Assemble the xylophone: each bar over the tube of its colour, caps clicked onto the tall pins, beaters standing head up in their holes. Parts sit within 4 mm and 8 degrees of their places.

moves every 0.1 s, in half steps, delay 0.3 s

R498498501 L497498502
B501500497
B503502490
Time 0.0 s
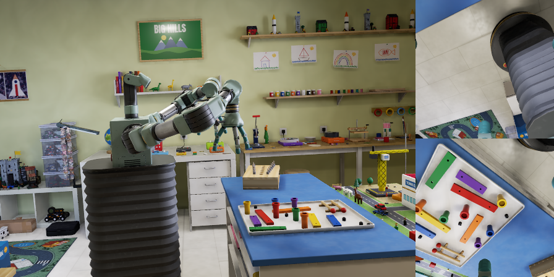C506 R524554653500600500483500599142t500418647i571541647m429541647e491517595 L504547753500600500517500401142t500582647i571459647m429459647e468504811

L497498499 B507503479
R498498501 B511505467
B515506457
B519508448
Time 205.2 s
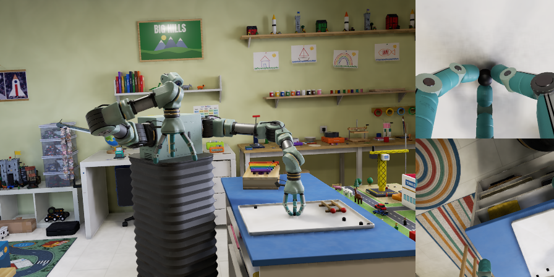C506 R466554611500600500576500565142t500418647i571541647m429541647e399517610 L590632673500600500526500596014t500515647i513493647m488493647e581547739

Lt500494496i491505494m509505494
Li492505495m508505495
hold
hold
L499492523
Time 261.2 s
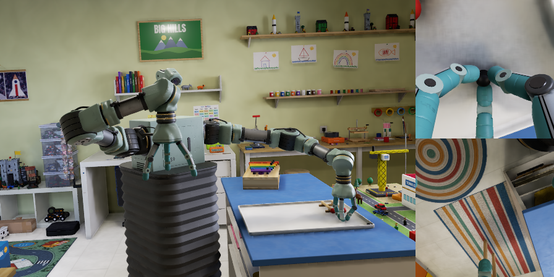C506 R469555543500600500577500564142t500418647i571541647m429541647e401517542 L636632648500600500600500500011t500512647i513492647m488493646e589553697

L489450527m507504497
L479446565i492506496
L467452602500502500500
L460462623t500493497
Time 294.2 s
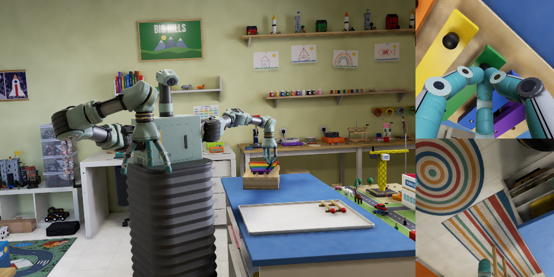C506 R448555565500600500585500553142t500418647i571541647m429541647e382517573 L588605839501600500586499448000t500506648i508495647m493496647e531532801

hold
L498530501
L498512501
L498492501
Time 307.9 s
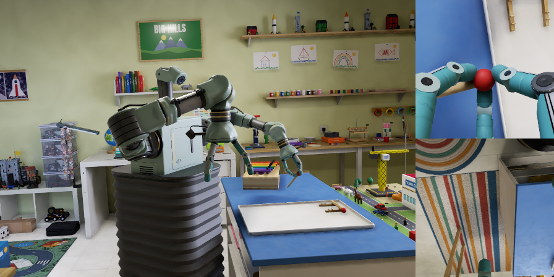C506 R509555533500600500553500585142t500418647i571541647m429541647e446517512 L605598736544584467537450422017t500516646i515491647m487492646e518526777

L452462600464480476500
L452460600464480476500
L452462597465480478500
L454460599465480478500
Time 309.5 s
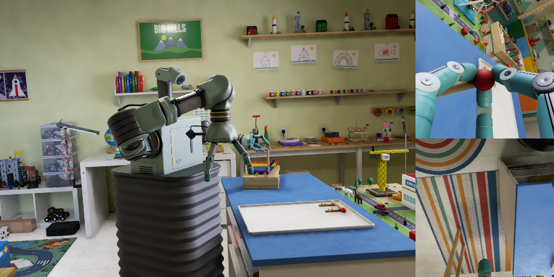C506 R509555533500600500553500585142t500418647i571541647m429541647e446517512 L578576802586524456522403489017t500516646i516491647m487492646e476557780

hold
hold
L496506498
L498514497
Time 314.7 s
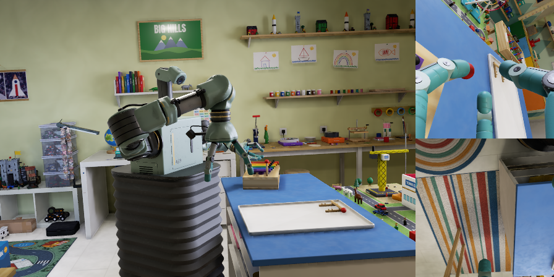C506 R509555533500600500553500585142t500418647i571541647m429541647e446517512 L570587807586524456521403489037t500526646i523487647m477486647e476562779

L537454429505506504500t500501500i499500500m501501500
L554478398512512507500t500497499i496502499m504502499
L561500384517518510500t500501501i501499501m498499501e505486504
L565518381525524515500e528478510
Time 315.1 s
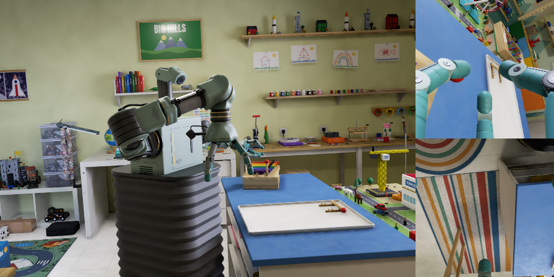C506 R509555533500600500553500585142t500418647i571541647m429541647e446517512 L572581804586525456522403488032t500525646i521488646m480488646e473558779

L564526384530528519500
L562530388532528522500
L560530389532528522500
L560530389535528522500
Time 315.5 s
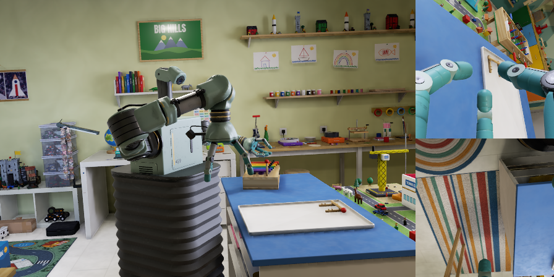C506 R509555533500600500553500585142t500418647i571541647m429541647e446517512 L582582785579535450526406476033t500525647i521488646m479488647e475555780

L562530388535528522500
L562528388536526521500
L562530388536524521500
L561530386538522520500e622442485
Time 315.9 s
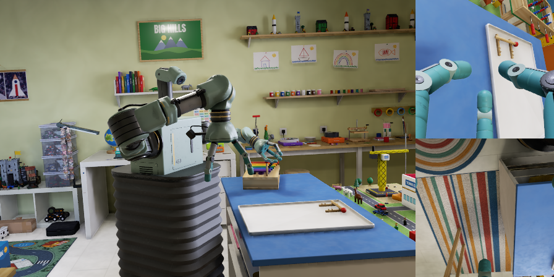C506 R509555533500600500553500585142t500418647i571541647m429541647e446517512 L592588766565554447532417454034t500525647i521487646m479488647e488544782

L561530386538522520500e629454476
L561530386540520519500e635474467
L561530386541520518500
L560530385541518518500
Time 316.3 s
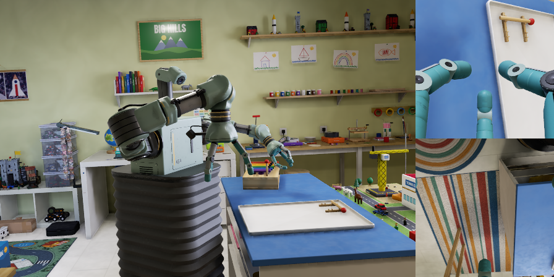C506 R509555533500600500553500585142t500418647i571541647m429541647e446517512 L603594748550573452533433433034t500525647i521487646m479488647e507534780

L562530385543518517500
L562530385544516516500
L562530385543516514500
L561530386545516513500
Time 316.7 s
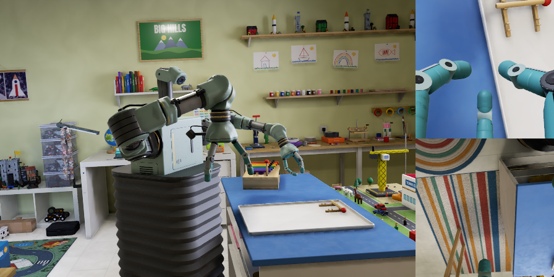C506 R509555533500600500553500585142t500418647i571541647m429541647e446517512 L612600729536587466530455416034t500525647i521487646m479488647e530534773

L561530386545516513500e637564374
L561530386546516510500e629548359
L560530385547516509500
L560532382546516507500
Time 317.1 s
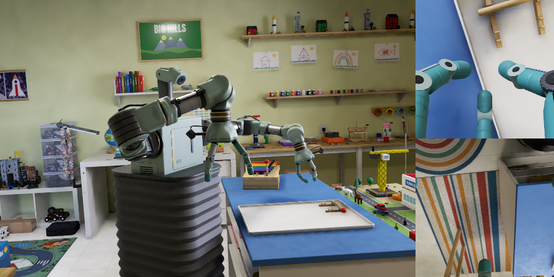C506 R509555533500600500553500585142t500418647i571541647m429541647e446517512 L623606710525596486524480405034t500525647i521487646m479488647e553546756

L561532379544514504500
L561534379536512503500
L558536386527510501500
L544540412517506500500
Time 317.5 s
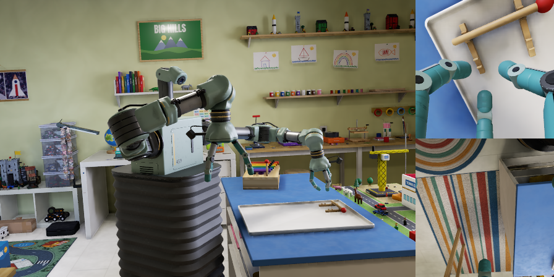C506 R509555533500600500553500585142t500418647i571541647m429541647e446517512 L633613692519598509516506401034t500525647i521487646m479488647e571550730

L528540442
L513528472
hold
hold
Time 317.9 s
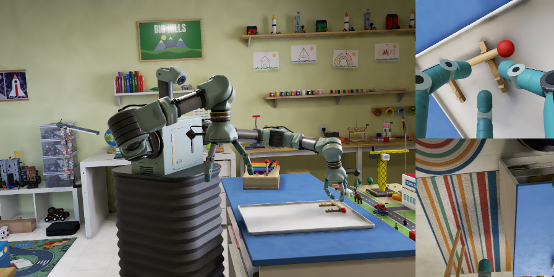C506 R509555533500600500553500585142t500418647i571541647m429541647e445517512 L642619674518595523511522403034t500525647i521487646m479488647e579553705

hold
hold
hold
L496504501
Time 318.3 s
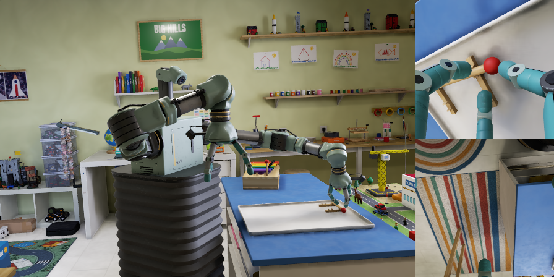C506 R509555533500600500553500585142t500418647i571541647m429541647e445517512 L644622672519595524511522403034t500525647i521487646m479488647e579555703

L496514501
L496528501
L497536502
L497538502
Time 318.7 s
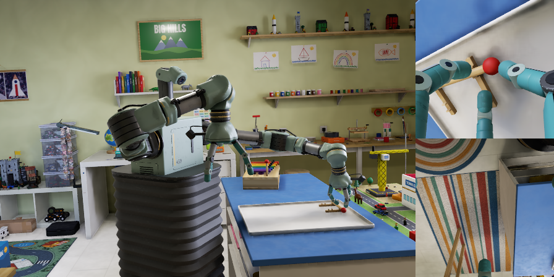C506 R509555533500600500553500585142t500418647i571541647m429541647e445517512 L644623672519595524511522403034t500525647i521487646m479488647e579555703

L497534502
L497520499
hold
hold
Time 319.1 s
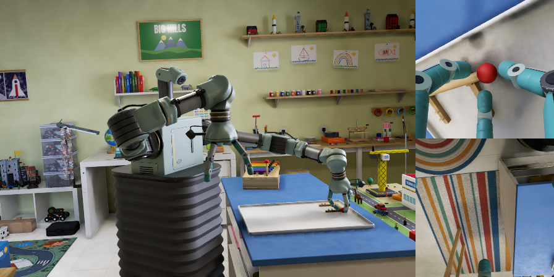C506 R509555533500600500553500585142t500418647i571541647m429541647e445517512 L643629672519595524510522403034t500525647i521487646m479488647e578559701

Lt500496500i497502500m504502500
Lt500495500i496503500m505503500
Lt500495500
Lt500495500i496503500m505503500
Lt500495500i496502500m505503500
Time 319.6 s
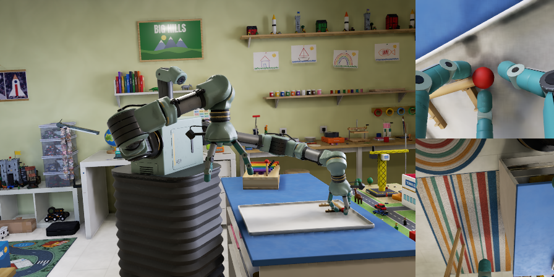C506 R509555533500600500553500585142t500418647i571541647m429541647e445517512 L643631671519595524511522403031t500523647i520488647m480488647e578560701

Lt500495500i496502500m505503500
Lt500501500i500500499m503502500
Lt500495497i493504496m507504496
Lt500490495i487508493m513507492
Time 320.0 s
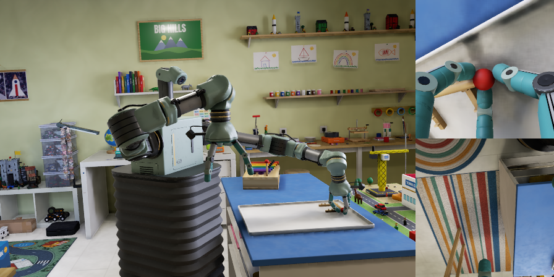C506 R509555533500600500553500585142t500418647i571541647m429541647e445517512 L643631672519595524510522403021t500517647i517490647m485491647e578560701

Lm512506493
Lm511506494
hold
hold
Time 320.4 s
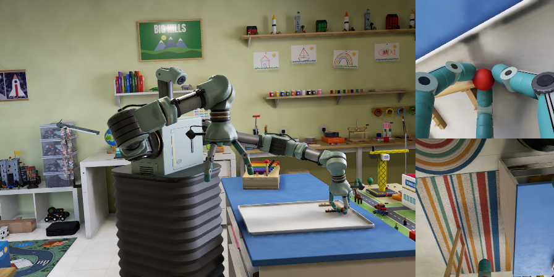C506 R509555533500600500553500585142t500418647i571541647m429541647e445517512 L643631672519595524511522403018t500517646i516491646m487492646e578560701

L495474503
L492454510
L474436540496498498500
L452434571491496497500
L434438603483494492500
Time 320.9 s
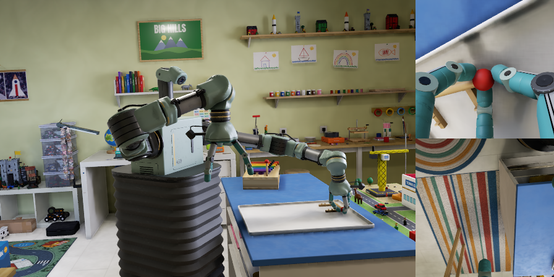C506 R509555533500600500553500585142t500418647i571541647m429541647e445517512 L643628672519595524511522403018t500516646i516491646m487492646e578558702

L426444615475490488500t500490495i487508493m512507493
L424450619468486485500t500489495i485509492m514508492
L423452618462484483500t500487494i483510491m515508491
L422452616460484481500
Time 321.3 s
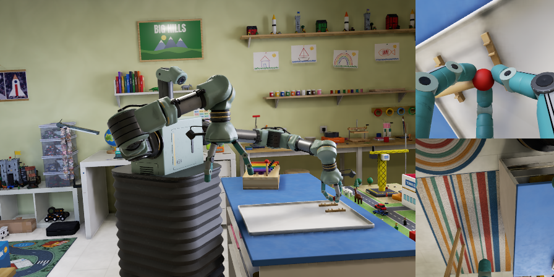C506 R509555533500600500553500585142t500418647i571541647m429541647e445517512 L635618686523596517514514402018t500516646i516491646m487492646e573552726

L422452616459484479500t500488494i484510491
L422452616458482480500
L422452616458482480500
L423452615458482480500
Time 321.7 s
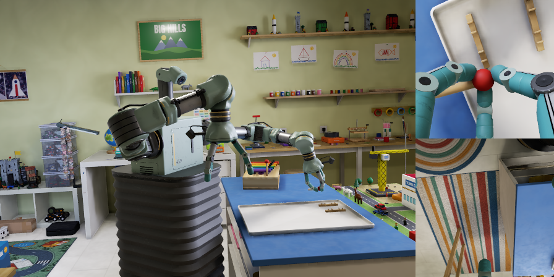C506 R509555533500600500553500585142t500418647i571541647m429541647e446517512 L623611705532595498523490403017t500516646i516491646m487492646e554546755

L423452615458482480500
L423452615458482480500t500489495i485510492m514507492
L424452617459482479500t500491495i487509493m512507493e344462548
L424454617459482479500t500492496i489508494m510506494e343494539
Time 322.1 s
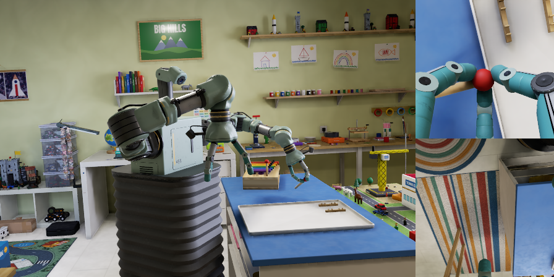C506 R509555533500600500553500585142t500418647i571541647m429541647e446517512 L611604724543588480531465412017t500516646i516491646m487492646e528532773

L424454617459484479500e338536532
L424456617458484480500
L423456615458484480500
L422458613457482479500
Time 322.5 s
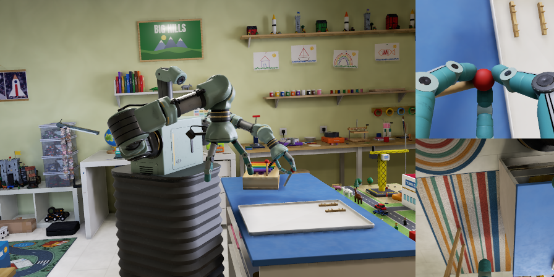C506 R509555533500600500553500585142t500418647i571541647m429541647e446517512 L599596743556576466534442426018t500516646i516491646m487493646e501528781

L423458610458482478500
L423458610458484478500
L423456610459484479500
R497498499 L422456613459484479500
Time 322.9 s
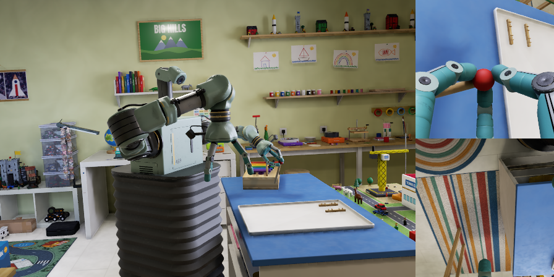C506 R509555533500600500553500585142t500418647i571541647m429541647e446517512 L587588762568558456532422447018t500516646i516491646m487493646e477543782

L422456613459484479500
L423456615463484481500
L423460615467486484500
L425466614475490488500
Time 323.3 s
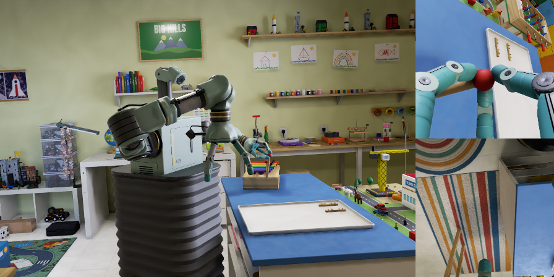C506 R509555533500600500553500585142t500418647i571541647m429541647e446517512 L575581781578538451526408470018t500516646i516491646m487493646e466554778

L426476608482492491500
L444498581t500490496i487508493m512506494
L463520552t500489495i485509492m514507493
L484524523t501487494i484510491m515508492
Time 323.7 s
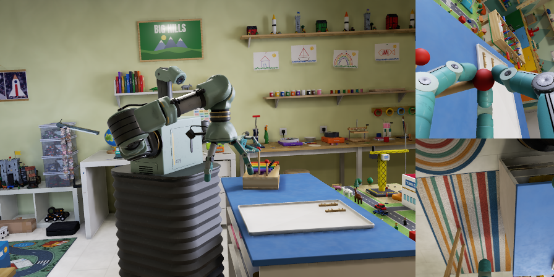C506 R509555533500600500553500585142t500418647i571541647m429541647e446517512 L563575800584524451520403487018t500516646i516491646m487493646e466556778

Lt501491496i489508494m510505495
hold
hold
hold
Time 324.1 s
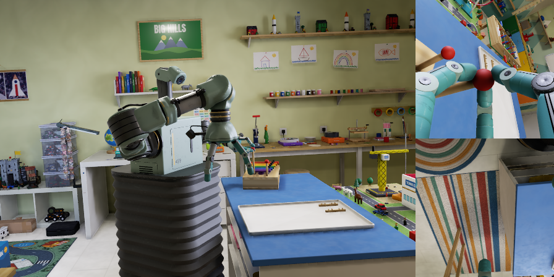C506 R509555533500600500553500585142t500418647i571541647m429541647e446517512 L558578807585522452519402489017t500516646i516491646m487492646e469557779

L493504497
L492512496
L494516494
L495514496
L496512498
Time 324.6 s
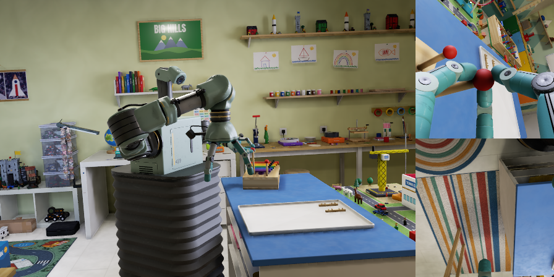C506 R509555533500600500553500585142t500418647i571541647m429541647e446517512 L558579807585522452520403489018t500516646i516491646m487492646e468558778

L497512499
L497508499
hold
hold
